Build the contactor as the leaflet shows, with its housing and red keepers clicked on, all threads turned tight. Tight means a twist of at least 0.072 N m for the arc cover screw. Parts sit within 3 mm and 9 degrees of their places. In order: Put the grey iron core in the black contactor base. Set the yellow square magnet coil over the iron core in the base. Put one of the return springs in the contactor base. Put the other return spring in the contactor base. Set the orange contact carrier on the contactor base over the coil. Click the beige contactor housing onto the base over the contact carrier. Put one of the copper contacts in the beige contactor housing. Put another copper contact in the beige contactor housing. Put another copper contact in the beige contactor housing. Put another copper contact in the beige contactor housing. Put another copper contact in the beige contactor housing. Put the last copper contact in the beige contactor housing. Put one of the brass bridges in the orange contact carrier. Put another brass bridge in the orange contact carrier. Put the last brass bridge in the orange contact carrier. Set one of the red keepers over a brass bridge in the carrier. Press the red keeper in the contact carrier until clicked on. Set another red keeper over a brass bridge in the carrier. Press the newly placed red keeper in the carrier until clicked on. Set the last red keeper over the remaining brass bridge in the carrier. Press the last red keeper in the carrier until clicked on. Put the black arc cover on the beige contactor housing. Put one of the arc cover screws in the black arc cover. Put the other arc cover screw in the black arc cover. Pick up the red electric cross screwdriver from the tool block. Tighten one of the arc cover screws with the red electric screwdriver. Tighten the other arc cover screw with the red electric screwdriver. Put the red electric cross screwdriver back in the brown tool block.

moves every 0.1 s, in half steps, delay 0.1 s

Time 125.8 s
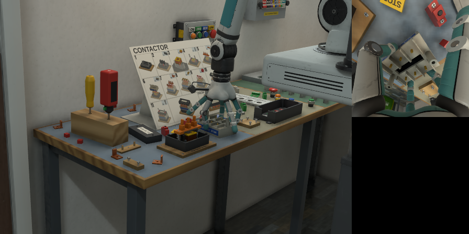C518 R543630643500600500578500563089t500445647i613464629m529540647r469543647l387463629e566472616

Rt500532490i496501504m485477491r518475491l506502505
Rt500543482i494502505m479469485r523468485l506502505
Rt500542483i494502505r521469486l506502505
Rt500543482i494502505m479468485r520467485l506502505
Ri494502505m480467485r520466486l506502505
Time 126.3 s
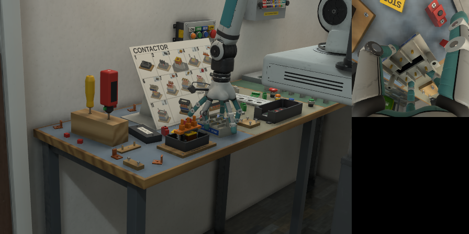C518 R543631643500600500578500563084t500448646i606466635m527540646r473542646l394466635e565472616

Rt500542483i494502504l506502504
Ri494502504l506502504
R502492500i495502503r519466486l505502503
R502484500i494502504m481466485l505502503
R502470500
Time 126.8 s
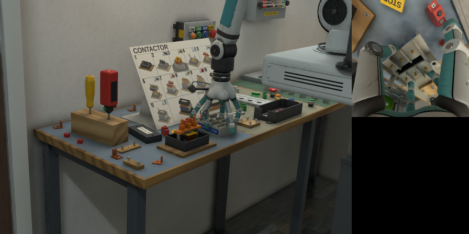C518 R543630643500600500578500563084t500448646i598469641m527540646r473541646l403469641e566472616

R500454496500498500500i496501502r519465486l504501502
R490434483500482500500
R479422468500462500500l503501501
R469420451500444500500i498501501m482466485l503501501
R460424442500432500500i497501501r518465486l503501501
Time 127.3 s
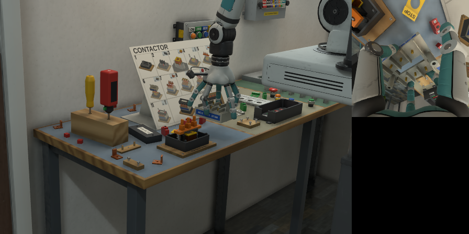C518 R538612637500600500560500580084t500447646i592470644m527540646r472541646l409471644e570459603

R456426440500426500500
R456430440500426500500
R458448438498426500500
R458472438498424500500
R458494440498426500500
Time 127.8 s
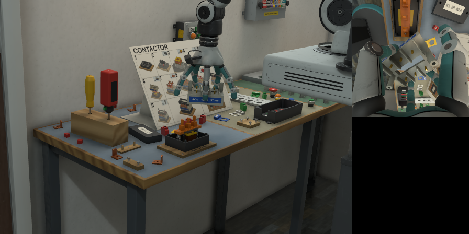C518 R527598621500600501501499600084t500447646i590471645m527540646r472541646l411471645e573450590

R456508440500426500500i499500500m483465485
R458514438500426500500
R460518442498428500500r517464486
R471532455498446500500
R481550472500464500500
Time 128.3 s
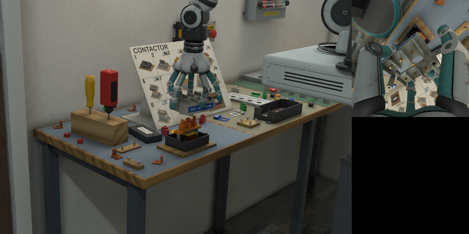C518 R515601605501600501438500578084t500447646i589471645m527539646r472541646l411471645e566452583

R493554487500482500500
R500546496
R504524500
R504506502m484465485r516464485
hold
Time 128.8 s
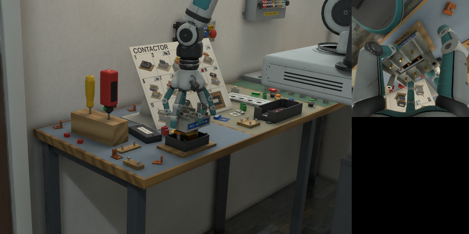C518 R514613603501600501429500570084t500447646i589471645m527539646r472541646l411471645e557459584

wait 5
Rm485465485r515464486
hold
hold
hold
R504498502
R504504502m486465485
R502510502
R502516502
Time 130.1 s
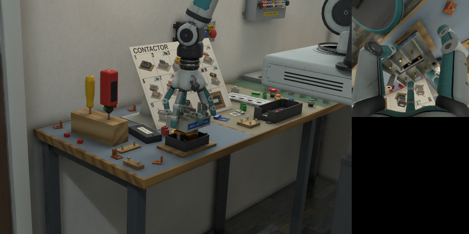C518 R514613603501600501429500571084t500447646i589471645m527539646r472541646l411471645e556459585

R502522500
R504528500
R502526500m487465486r514464486
R502514500
R502502500
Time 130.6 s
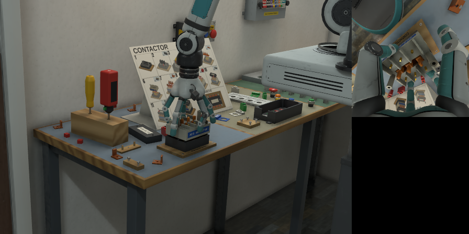C518 R514620603501600501429500571084t500447646i589471645m527539646r472541646l411471645e552464587

hold
hold
R502506500
R502512500
R502518500
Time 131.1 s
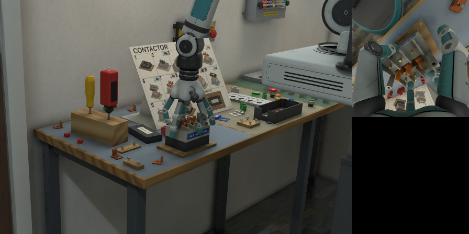C518 R514621603501600501429500571084t500447646i589471645m527539646r472540646l411471645e551465587

R504526500
R504530500m479469486r522469486
R506532499
R506522499
R504504500
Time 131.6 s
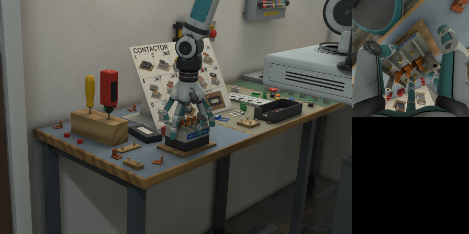C518 R514622603501600500429501571081t500447645i589471645m523540645r476541645l411471645e550466587

R504494500
R504486500
R504486500
hold
R502486500500500502500
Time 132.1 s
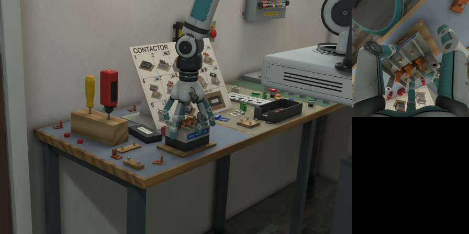C518 R514621603501600500429500571082t500448645i589471645m523540646r476541646l411471645e551465587

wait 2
R502488500t500533489m486475490r514475491
Rt500512498m495491498r505491498
Rt500499500m500500501r500501500
Rm501500500
Rm501500500r499500500
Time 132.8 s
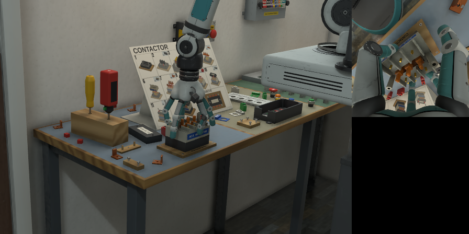C518 R514621603500600500429500571084t500446646i589471645m524541647r476542646l411471645e552465587

Rt500501500m501500499r499500500
Rt500498500i503499499m503502499r496502500l497499499
Rt500494500i510497495m508506499r491506500l490497495
Rt500489500i513496492m512509500r489508500l487496492
Rt500489500i513496492m511509500r490508500l487496492
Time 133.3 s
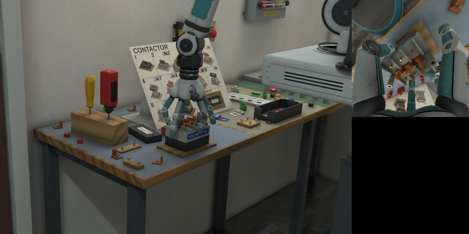C518 R514620603500600500429500571093t500442646i592470643m527544646r472545646l407470643e552464587

Rt500492500i511496492m508507500r493506500l488496491
Rt500497500i508497494m504504500l490497492
Rt500500501i507498495r498502500
Rt500502500l496498496
R502494502t500502500i503499497l498499498
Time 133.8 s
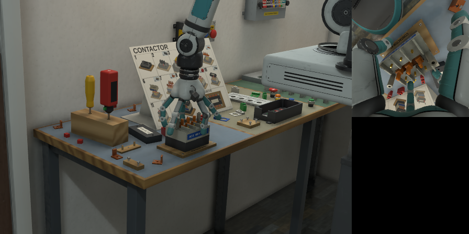C518 R514620603500600500429500571118t500431646i609464632m539554646r461554646l389464631e552464587

R502470502t500501500
R502444500i502499498
R504436500i502499498
R504444500i504499496
R502466500i502500498
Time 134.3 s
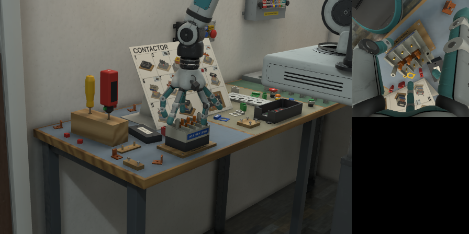C518 R514611603500600501429500571117t500433646i611464631m539554646r461554646l388463629e558458584

R502488500
hold
hold
R491474495t500502500m499498500r501498500
R475454486t500505500m497495500r503495500
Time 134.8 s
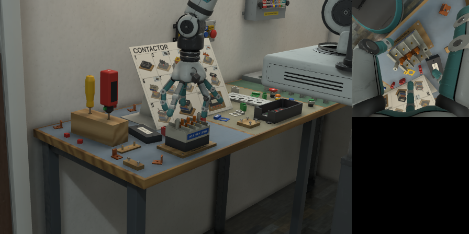C518 R514607603500600500429500571117t500433646i613464629m539554646r461554646l388463629e561456583

R445468471t500509500m495493500r505493500
R420498460t500510500m494491500r506491500
R407514455t500508500m493491500r506491500
R405516453t500506500m493491500r507491500
R407516453t500506500m493491500r507491500
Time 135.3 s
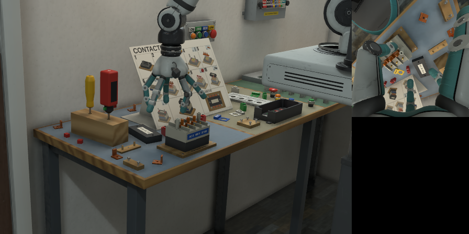C518 R497602595501600501429500571094t500444646i613464629m532544646r468545646l388463629e555458578

R407516455t500508500m493491500r507490500
R407520455498498502500t500510500m493490500r507490500
R411528456t500511500m493491500r507490500
R426548463t500511500m493491500r507491500
R443566469t500511500m493491500r507491500
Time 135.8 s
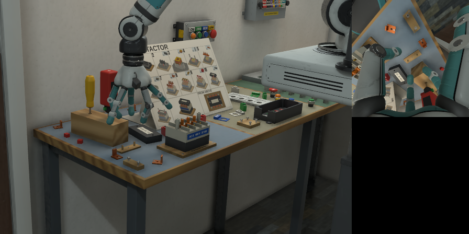C518 R471609582501600500429500570062t500457646i613464629m522531646r478530647l388463629e541472572

R468570483t500511500m493490500r507491500
R487558493t500511500m493490500r507490500
R500530500t500511500m494491500r504493500
Rt500511500m497496500r503495500
Rt500505500m498497500r502497500
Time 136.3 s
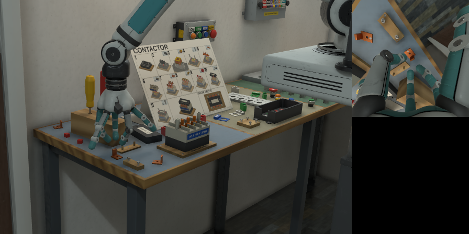C518 R462624578500600500429500570029t500475647i613464629m512517647r488517647l388463629e532486570

R504498500t500504500
Rt500505497i498500502m496494497r504495497l501500501
Rt500501500i500499500m500499499r501499499l499500500
Rt500500501
hold
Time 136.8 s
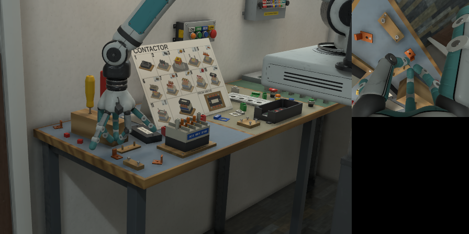C518 R462624578500600500429500570015t500484645i613463629m509512645r491512646l387463629e532486570

hold
Ri500501500
hold
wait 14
R496516500
R492532501
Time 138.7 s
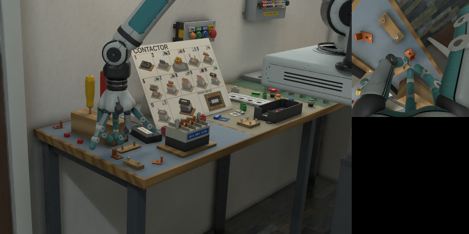C518 R462624578500600500429500570018t500483647i613464629m510514646r490513646l388464631e532486570

R494536501
R498528500
R502516500l498499498
R502504500
hold
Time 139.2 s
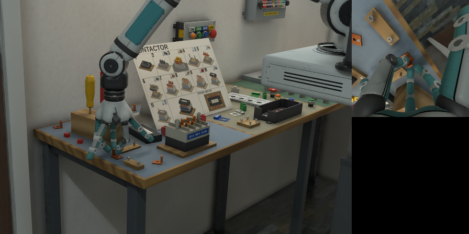C518 R461632578500600500429500570018t500483647i613464629m510514646r490513646l388464630e529493571

hold
Rt500504500m498498501r501498501
Rt500506500m497497501r502497501
Rt500506500m497496500r503496500
Rt500506500m496495500r504495500l501500500
Rt500506500m496495500r504495500
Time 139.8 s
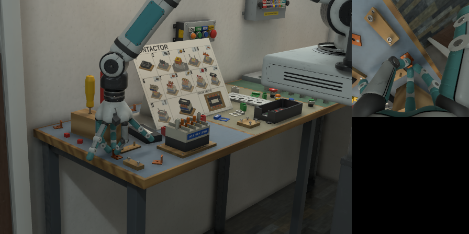C518 R461632578500600500429500570010t500488647i613464629m508511647r492511647l387463629e529493571

Rt500506499m496495499r504495499
Rt500504498m497496498r503497498l499500500
Rt500508495i497501503m495493495r505494495l501500501
Rt500513491i494501505m492490492r508490492l504502504
Rt500515490m492489491r508489491l506502505
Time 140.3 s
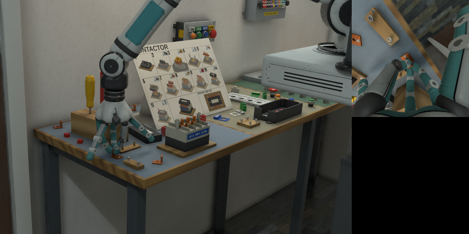C518 R461632578500600500429500570004t500491648i613464629m507508648r493508648l387463629e529493571

Rt500514491i494502505m492490492r508490492l506502505
Ri494502505l506502505
Ri494502505l506502505
Ri494502504l506502504
Ri494502504l506502504
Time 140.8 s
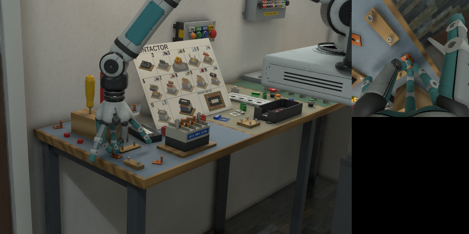C518 R461632578500600500429500570003t500492647i603466637m506508647r494508647l396466636e529493571

R502494500i494502504l506502504
R502488500i493502504l507502504
R502478500l507502504
R504464500l506502503
R502440500i497501502l505502502
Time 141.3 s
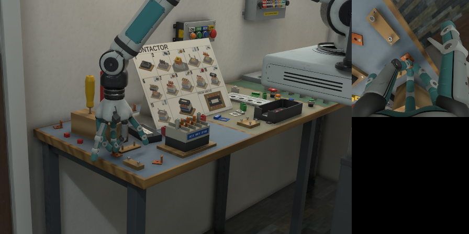C518 R461630578500600500429500570003t500492647i594469643m506508647r494508647l406469643e529492571

R502412500
R513402507
R530412517
R555438533i500500499
R583464548
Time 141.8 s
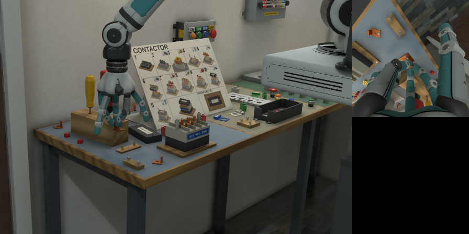C518 R463609580500600500429500570003t500492647i591470645m506508647r494508647l411471645e538476571

R598480557500498498500
R602484558i498501501
R602484558
R602484558500498500500
R591496551
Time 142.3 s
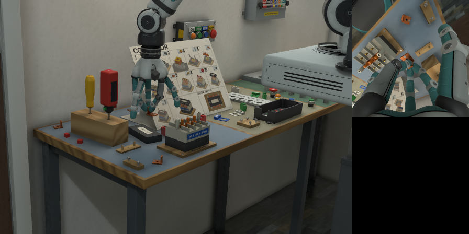C518 R488603594500600500428500569003t500492647i589471645m506508647r494508647l411471645e551462578

R570516539
R543534524
R517542510
R506534503
R502514500
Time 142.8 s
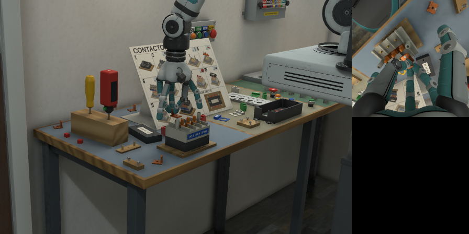C518 R503609603500600499427501569003t500492647i589471645m506508647r494508647l411471645e555460584

hold
hold
hold
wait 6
R504500500
R504504500
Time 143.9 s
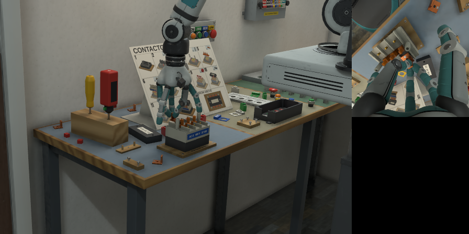C518 R503611603500600500427500569003t500492647i589471645m506508647r494508647l411471645e554462584

R504508500
R502512500m492491493r507491493
R502514500
R502510500
hold
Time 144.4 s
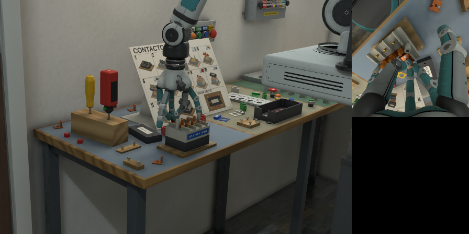C518 R503614603500600500427500569003t500492647i589471645m506508647r494508647l411471645e552463585

hold
Rt500511493m494493495r506493495
Rt500504498m498497499r502497499
Rt500499500m501500500r499500500
hold
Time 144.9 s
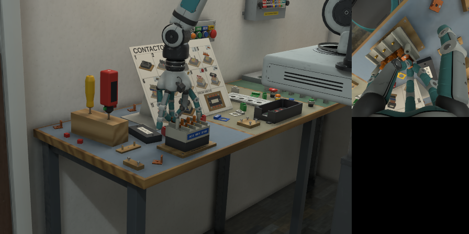C518 R503614603500600500427500569004t500492647i589471645m506509648r493509647l411471645e552464585

Rt500500499m500501499r500501499
Rt500499499m500501499r500501499
Rt500496499i503499499m502502499r498502499l497499499
Rt500491500i510497495m503504500r497505500l490497495
Rt500490501i515495491r498504500l487496492
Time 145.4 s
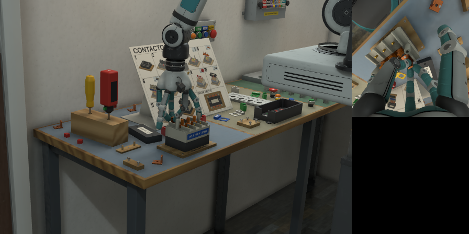C518 R503614603500600500427500569008t500490646i589471645m507510647r492511647l410471644e552464585

Rt500492501i516495489r499502500l487496492
R502494500t500498501i512496491m501501500l489496492
R502466500t500502500i509497493l492497494
R502440496500494500500i506498495l493497494
R498444480500470500500l495498496
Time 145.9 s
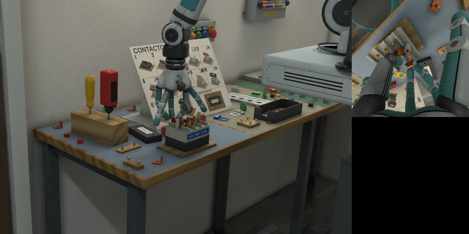C518 R503612603500600500427500569019t500481647i609465632m510514647r490514646l393465634e553462584

R492466461500446500500
R489484449500432500500l498500499
R489492447500426500500
R491496447500424500500
R491496449500426500500
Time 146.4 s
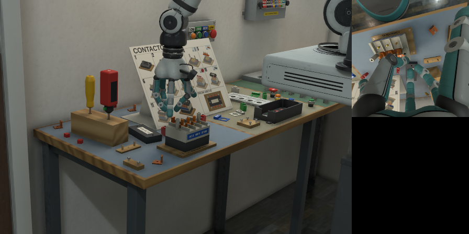C518 R501603593500600500404500527018t500483646i612464630m510514647r490514646l387464629e557457577

R489494449498426500500l499499499
R489494447498426500500
R489494447500426500500
R491494447500426502500
R491494447498426502500
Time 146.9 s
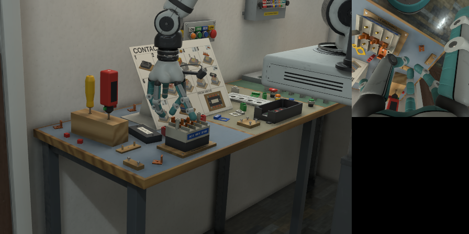C518 R497602579501600500409501458018t500483646i612464630m510514647r490514646l387463629e556457570

R489496447498426500500
R489496449500426500500
R489496449500426500500
R489494447500426500500
R489494447500426500500
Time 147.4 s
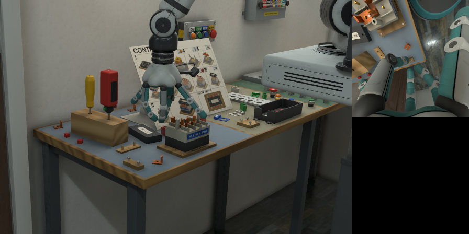C518 R494601564500600500457500409018t500483646i612464630m510514647r490514646l387463629e555457563

R491494449498426500500
R491496451498430500500
R492496459500442500500
R495496470500458502500
R498496484498478502500
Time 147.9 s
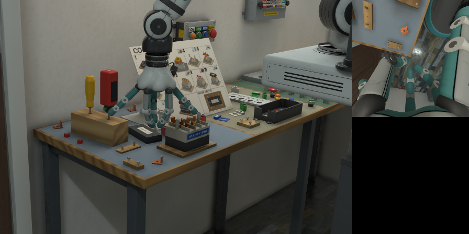C518 R490601551501600500521500402018t500483646i612464630m510514647r490514646l387463629e553458556

R502496496498492500500
hold
hold
B501499500
B504493500
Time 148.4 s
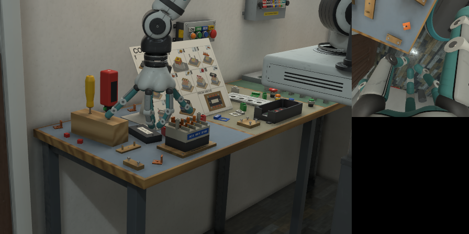C518 R490600549500600500531500405018t500483646i612464630m510514647r490514646l387463629e553458556

B511481500
B519468501
B525458501
B529452501
B530450501
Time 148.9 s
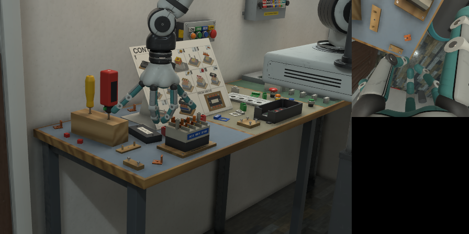C518 R493600562500600500531500405018t500483646i612464630m510514647r490514646l387463629e557458570

B528453501
B524460500
B518470500
B510482500
hold
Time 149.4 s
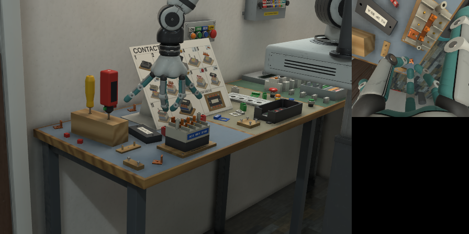C518 R499600589500600499531499405018t500483646i612464630m510514647r490514646l387463629e562458596

hold
hold
hold
hold
R504498504
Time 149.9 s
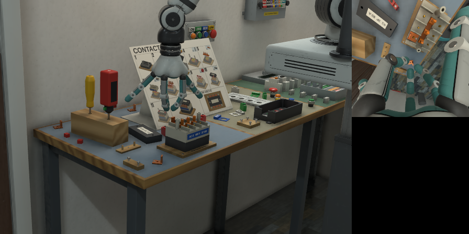C518 R499600590500600500531500405018t500483646i612464630m510514647r490514646l387463629e563458597

hold
hold
hold
hold
R501502488500482500500
